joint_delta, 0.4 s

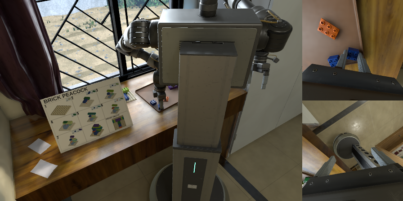R joints 103 -21 136 140 46 -1 -128, 251 -314 216, -35 1 -94, -87 -37 32, 110. L joints 59 30 -120 124 -65 -46 -70, 249 214 28, 0 0 -100, -95 -32 0, 30. Torso joints 841. Base. Camera -810 65 924, 77 15 -63, 15 -99 -5

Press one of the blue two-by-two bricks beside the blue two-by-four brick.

R499499501500500499501500 L567527491591452525594470 B500500500
